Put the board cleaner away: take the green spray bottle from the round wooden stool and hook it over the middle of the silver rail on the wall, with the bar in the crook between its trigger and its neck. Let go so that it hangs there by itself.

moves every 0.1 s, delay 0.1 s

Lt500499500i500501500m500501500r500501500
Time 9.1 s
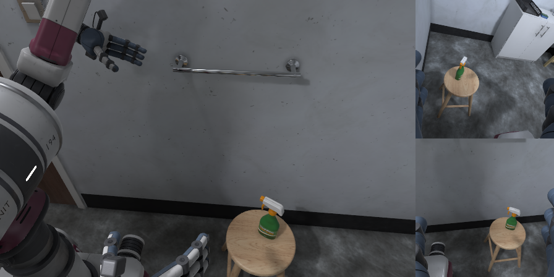C544 R479611301522534592598491480126t500425645i523574647m500574647r477574647e405582198 L438611446585537463472473408126t500576645i523426647m500426647r477426647e435536432

L503502499t500491500i500509500m500509500r500509500e498497497
L509504498501501501500t500488500i500512500m500512500r500512500e494492491
L518509497503501503500t500489500i500511500m500511500r500511500e501493484
L527513495505502505500t500491500i500511500m500511500r500511500e511497478
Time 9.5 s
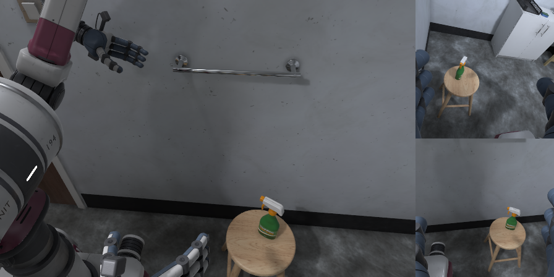C544 R478611301522534592598491480126t500425645i523574647m500574647r477574647e405582198 L441612445585538463471474408113t500567645i523436647m500436647r477436647e434535430

L537519493507503507500t500493500i500511500m500511500r500511500e513497472
L544522491508503508500t500494500i500511500m500511500r500511500
L547523490508503508500t500494500i500511500m500511500r500511500
L548524490508503508500t500493500i500511500m500511500r500511500
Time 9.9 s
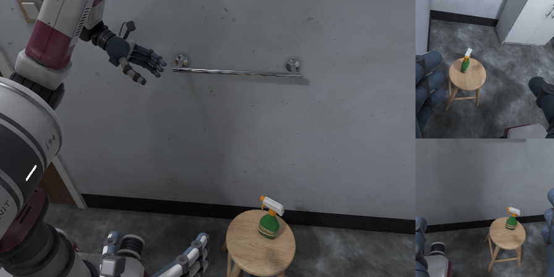C544 R478611301522534591598491480126t500425645i523574647m500574647r477574647e405582198 L457621442578550463469479407093t500559646i523448647m500448647r477448647e440534419

L548525490509503508500t500492499i500511500m500511500r500511500e531519459
L547525490509503508500t500491499i500504500m500504500r500504500e529522459
L547526489508503508500t500490500i500505500m500505500r500505500e525522461
L547526489508503508500t500490500e521523464
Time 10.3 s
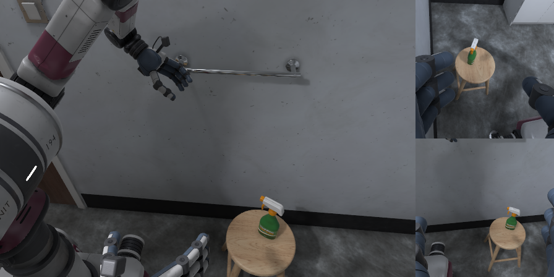C544 R479611301522534591598491480126t500425645i523574647m500574647r477574647e405582198 L477632438569563466466486407074t500551645i523458647m500458647r477458647e453541403

L546527488508504507500t500499500i500502500m500502500r500502500e520525465
L546527487508504507500t500490499i500508499m500508499r500508499e517526467
L546528487508503507500t500496500i500501500m500501500r500501500e515527470
L545529486508503507500i500499500m500499500r500499500e513526473
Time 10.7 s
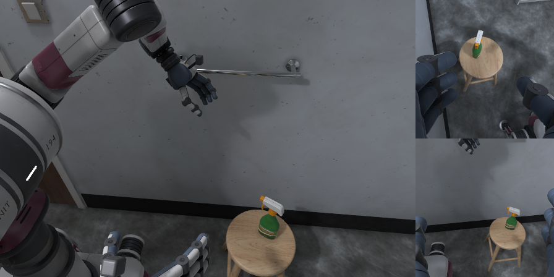C544 R479611301522534591598491480126t500425645i523574647m500574647r477574647e405582198 L497644434559574469462492408062t500543645i523463647m500463647r477463647e462552389

L544529485507503507500t500499500i500497500m500497500r500497500e512527476
L544530485507503508500e511527482
L544531484507504508500e509521491
L543531483507504507500e508517497
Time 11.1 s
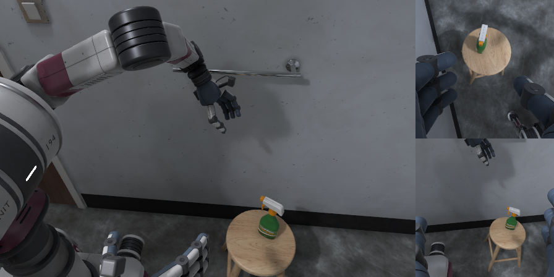C544 R479611301522534591598491480126t500425645i523574647m500574647r477574647e405582198 L516657428548584474458496409062t500541645i523461647m500461647r477461647e467563380

L541531483506503506500e508516501
L541532483506503506500
L541533482506503507500
L540533481506503507500
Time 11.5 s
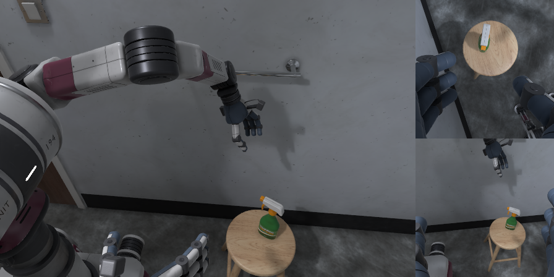C544 R478611301522534591598491480126t500425645i523574647m500574647r477574647e405582198 L533670421538590479453499412062t500541645i523461647m500461647r477461647e471572379

L539533481505503507500
L539534481505503506500e511548503
L537533482505503506500
L532529484504503505500
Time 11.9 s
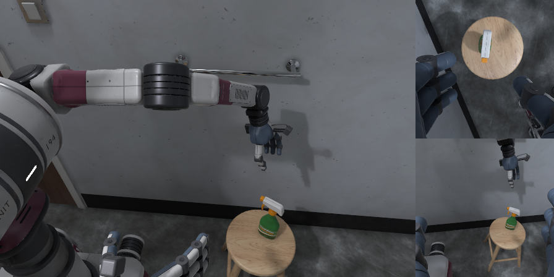C544 R479611301522534591598491480126t500425645i523574647m500574647r477574647e405582198 L550685412526595484449500414062t500541645i523461647m500461647r477461647e477590380

L524522488503502504500
L515515492502501502500
L508508497
L503503499
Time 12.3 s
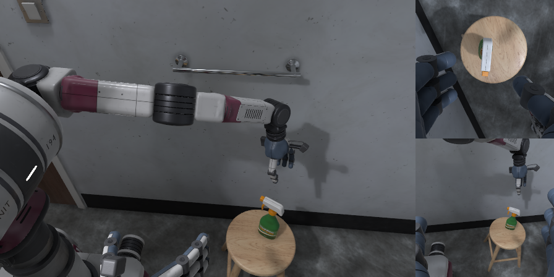C544 R479611301522534591598491480126t500425645i523574647m500574647r477574647e405582198 L558693408521597487447500415062t500541645i523461647m500461647r477461647e479606386

L501500500500500500500
hold
hold
hold
R500503500 L500504501
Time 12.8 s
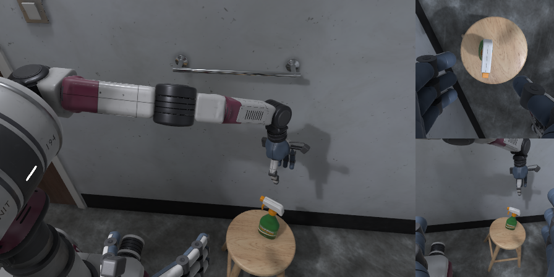C544 R479611301522534592598491480126t500425645i523574647m500574647r477574647e405582198 L559694408521597487447500415062t500541645i523461647m500461647r477461647e479607387

R501509500e502504500 L500511501e504500505
R502517500500500501500e503511500 L500520500500500501500e508500506
R503525500e504519499 L500526500e511503505
R503529500500500501500e505523498 L500530500500500501500e511507505
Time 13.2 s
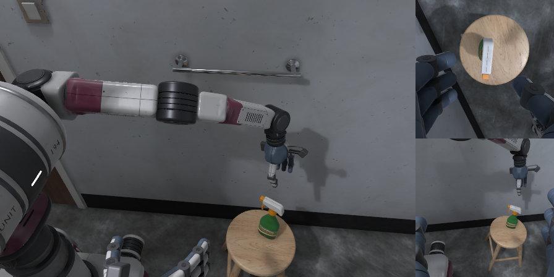C544 R479616301522534591598491480126t500425645i523574647m500574647r477574647e406584198 L559700408520597487447499415062t500541645i523461647m500461647r477461647e480608389

R501528500e505523497 L500529500e511509505
R500524500e504522497 L500525500e511507504
R500521500e503522496 L500521500500500501500e511505502
R500520499500500501500e503523496 L500520500e512504501
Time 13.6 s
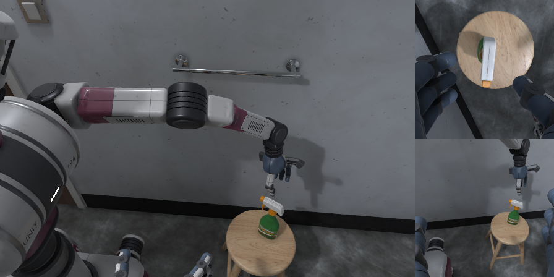C544 R480628301521534591598492480126t500425645i523574647m500574647r477574647e408594197 L559712408519597487447499415062t500541645i523461647m500461647r477461647e485611391

R500522500e504525496 L500522500e513504503
R500522500e503527495 L500522500e513502505
R499521500500500499500e502529495 L500519500e513501508
R498516500e501533494 L501514499500500499500e511498509
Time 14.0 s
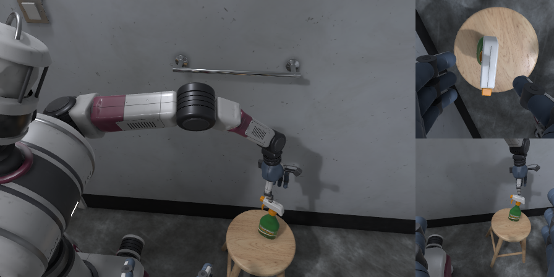C544 R480638301521535591598493480126t500425645i523574647m500574647r477574647e409604195 L558722408518597487447499415062t500541645i523461647m500461647r477461647e491613393

R497510501500500499500e501536493 Le509494510
R497503501500499498500e499524495 L501499500500500499500
R498498500e499510498 L501496500500500499500e500493506
R498498500e499502499
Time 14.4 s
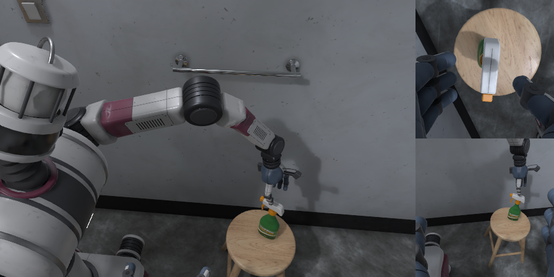C544 R479641301522534591598490480126t500425645i523574647m500574647r477574647e409617192 L559724408521597487447500415062t500541645i523461647m500461647r477461647e494611396

hold
L500504501
Lt500497500i500502500m500502500r500502500
L501501500501500501500t500495500
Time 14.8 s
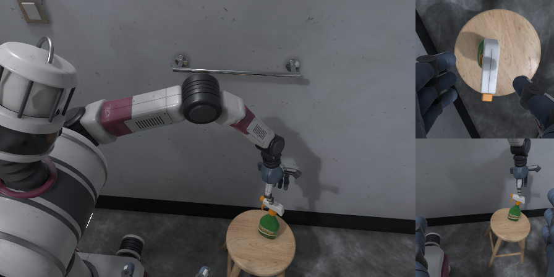C544 R479641301522534592598490481126t500425645i523574647m500574647r477574647e409618192 L559724408521597487447500415062t500541645i523461647m500461647r477461647e494610397

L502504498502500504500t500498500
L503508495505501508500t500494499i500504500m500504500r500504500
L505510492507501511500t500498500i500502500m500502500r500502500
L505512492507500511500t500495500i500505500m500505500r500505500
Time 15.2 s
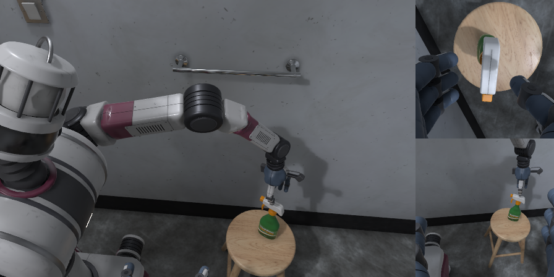C544 R479641302522534592598490481126t500425645i523574647m500574647r477574647e409618192 L560725407512599492446500416055t500537645i523464647m500464647r477464647e495614393

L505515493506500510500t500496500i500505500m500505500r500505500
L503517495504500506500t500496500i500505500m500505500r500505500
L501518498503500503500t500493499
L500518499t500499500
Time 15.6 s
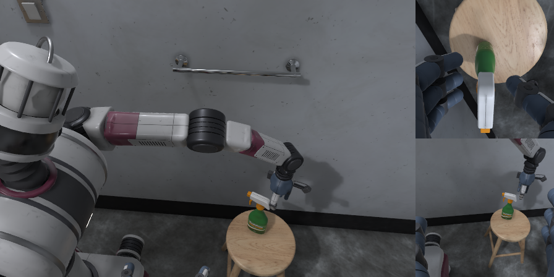C544 R479641301522534592598490481126t500425645i523574647m500574647r477574647e409618192 L561732404500600499447500415046t500533645i523469647m500469647r477469647e497629387

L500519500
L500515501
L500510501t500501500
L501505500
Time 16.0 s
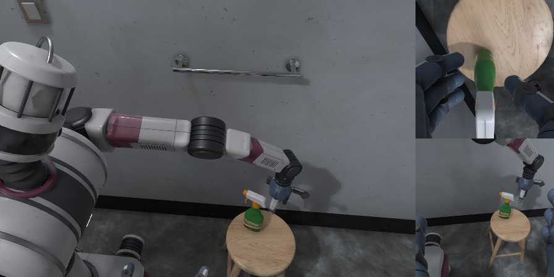C544 R479641301522534592598490481126t500425645i523574647m500574647r477574647e409618192 L561738404499600500447500415044t500531645i523470647m500470647r477470647e497636388

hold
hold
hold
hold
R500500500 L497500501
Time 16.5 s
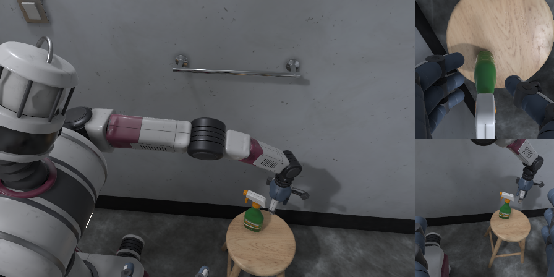C544 R479641301522534592598490481126t500425645i523574647m500574647r477574647e409618192 L561739404500600500447500415044t500532645i523470647m500470647r477470647e497637389

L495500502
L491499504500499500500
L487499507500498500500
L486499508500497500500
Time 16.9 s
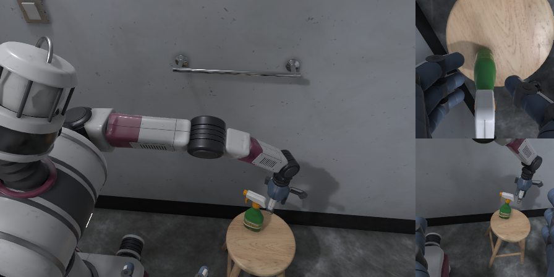C544 R479641301522534592598490481126t500425645i523574647m500574647r477574647e409618192 L559739405500600500447500415044t500532645i523470647m500470647r477470647e497634388

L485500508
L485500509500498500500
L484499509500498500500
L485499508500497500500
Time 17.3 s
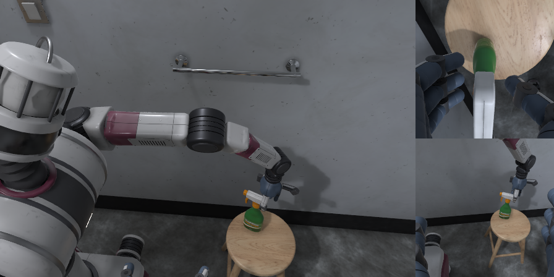C544 R479641301522534592598490481126t500425645i523574647m500574647r477574647e409618192 L553739409500600500450500413044t500532645i523470647m500470647r477470647e497628388

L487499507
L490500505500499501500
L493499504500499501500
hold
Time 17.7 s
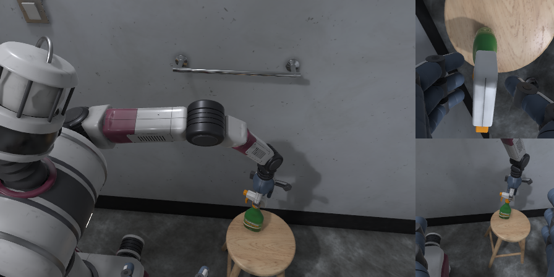C544 R479641301522534592598490481126t500425645i523574647m500574647r477574647e409618192 L547739412500600500452500412044t500532645i523470647m500470647r477470647e497623389

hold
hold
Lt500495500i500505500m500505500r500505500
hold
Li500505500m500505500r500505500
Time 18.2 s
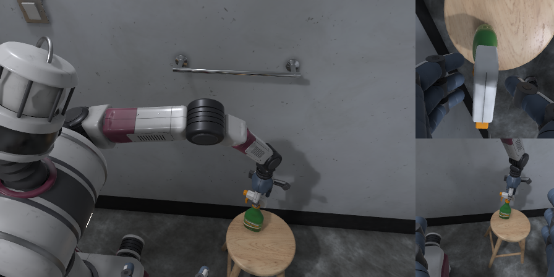C544 R479641301522534592598490481126t500425645i523574647m500574647r477574647e409618192 L546738412500600500453500412043t500531645i523470647m500470647r477470647e497623389

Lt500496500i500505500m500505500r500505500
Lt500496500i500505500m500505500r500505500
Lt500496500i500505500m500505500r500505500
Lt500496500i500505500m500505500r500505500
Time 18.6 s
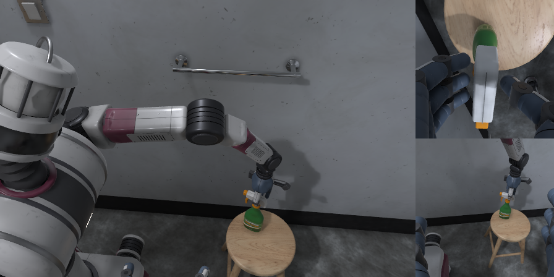C544 R479641301522534592598490481126t500425645i523574647m500574647r477574647e409618192 L546738412500600500453500412031t500526645i523477647m500477647r477477647e497623389

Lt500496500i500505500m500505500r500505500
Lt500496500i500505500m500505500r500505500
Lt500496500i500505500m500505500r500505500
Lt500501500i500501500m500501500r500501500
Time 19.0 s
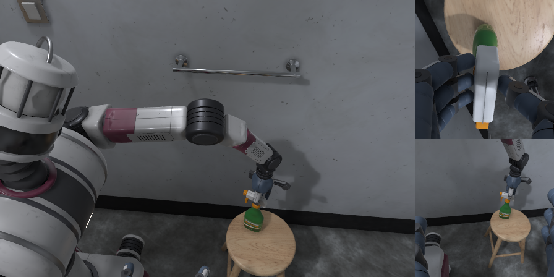C544 R479641301522534592598490481126t500425645i523574647m500574647r477574647e409618192 L546738412500600500453500412022t500522645i523482647m500482647r477482647e497623389

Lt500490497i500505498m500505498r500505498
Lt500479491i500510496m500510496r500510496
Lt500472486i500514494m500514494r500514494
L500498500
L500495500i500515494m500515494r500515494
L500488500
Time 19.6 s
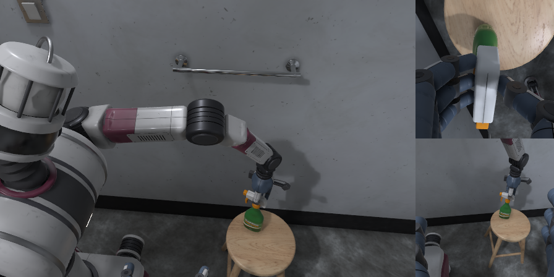C544 R479641302522534592598490481126t500425645i523574647m500574647r477574647e409618192 L546739412500600500453500412018t500520644i523484646m500484646r477484646e497623389

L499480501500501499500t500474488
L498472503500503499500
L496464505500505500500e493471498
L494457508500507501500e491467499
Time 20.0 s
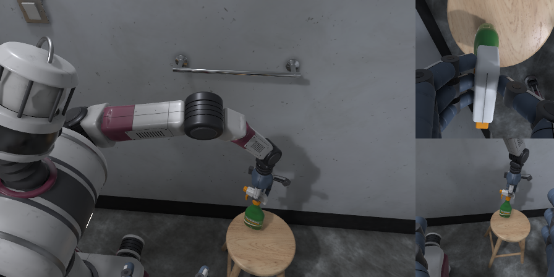C544 R479640302522534592598490481126t500425645i523574647m500574647r477574647e409618192 L546731413501600500451500413018t500519644i523484646m500484646r477484646e495616389

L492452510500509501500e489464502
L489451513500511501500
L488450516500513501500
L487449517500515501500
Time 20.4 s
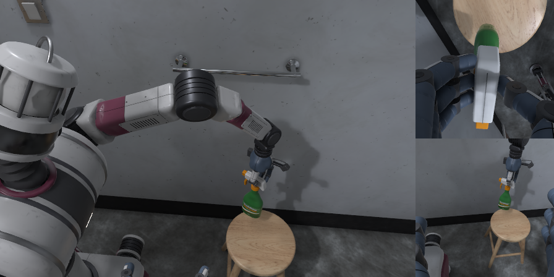C544 R479641302521534592598490481126t500425645i523574647m500574647r477574647e409618192 L543712417500600500440500420018t500520644i523484646m500484646r477484646e490600390

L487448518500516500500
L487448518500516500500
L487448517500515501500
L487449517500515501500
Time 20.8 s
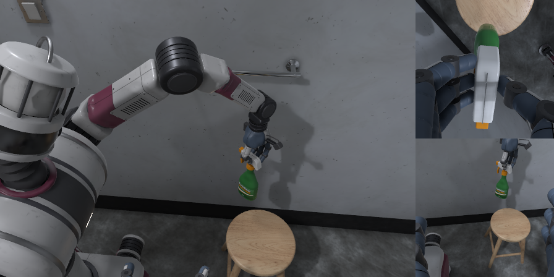C544 R479641302521534592598490481126t500425645i523574647m500574647r477574647e409618192 L537691424501600500423500436018t500520644i523484646m500484646r477484646e481584395

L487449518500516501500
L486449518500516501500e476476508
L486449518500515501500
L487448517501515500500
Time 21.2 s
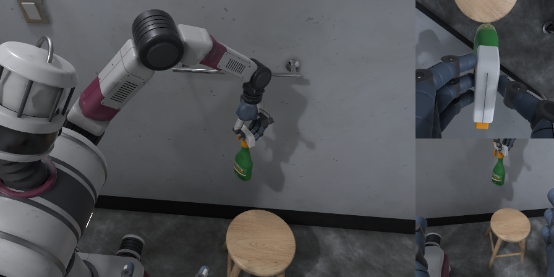C544 R479641302521534592598490481126t500425645i523574647m500574647r477574647e409618192 L531669432500600499411500455018t500520644i523484646m500484646r477484646e470572399

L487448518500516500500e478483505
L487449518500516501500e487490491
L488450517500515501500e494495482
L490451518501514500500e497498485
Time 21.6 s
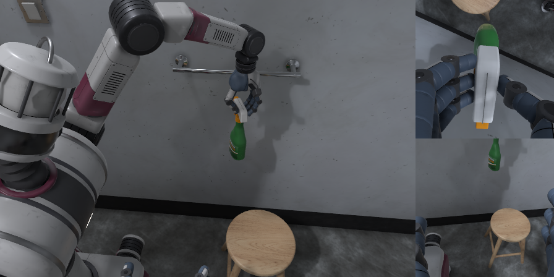C544 R478640302522534592598490481126t500425645i523574647m500574647r477574647e409618192 L525648440500600499403500477018t500520644i523484646m500484646r477484646e461564400

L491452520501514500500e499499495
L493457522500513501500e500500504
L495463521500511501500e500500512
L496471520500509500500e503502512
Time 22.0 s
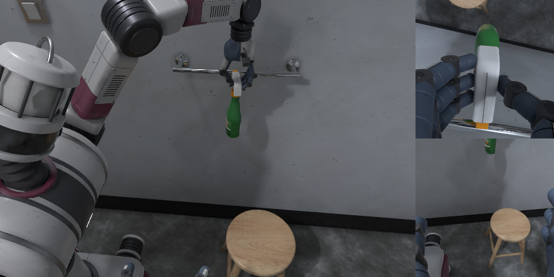C544 R479641302522534592598490481126t500425645i523574647m500574647r477574647e409618192 L521628448500600500400500498018t500520644i523484646m500484646r477484646e460563397

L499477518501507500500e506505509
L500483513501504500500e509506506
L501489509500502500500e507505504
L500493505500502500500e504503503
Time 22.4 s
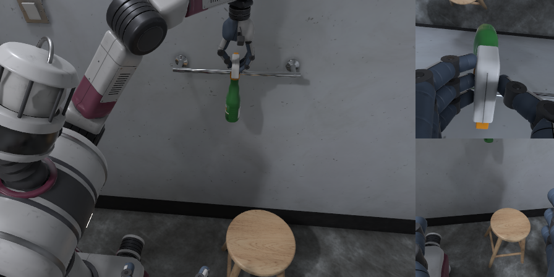C544 R479641302522534592598491481126t500425645i523574647m500574647r477574647e409618192 L520618455500600500400500508018t500520644i523484646m500484646r477484646e462565401

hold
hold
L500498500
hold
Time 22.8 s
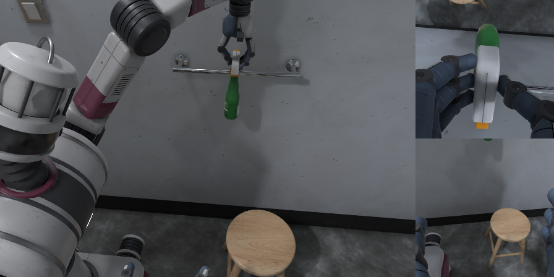C544 R479641302522534592598491481126t500425645i523574647m500574647r477574647e409618192 L520617457500600500401500510018t500520644i523484646m500484646r477484646e463566402

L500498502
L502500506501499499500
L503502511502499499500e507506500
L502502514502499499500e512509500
